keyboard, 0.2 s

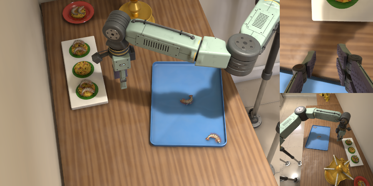R -107 1208 945, -1 100 -1, -22 0 97, 36. Base. Camera 2106, -3 81 59, 100 4 0

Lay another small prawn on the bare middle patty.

> d58 f1 s12 q4
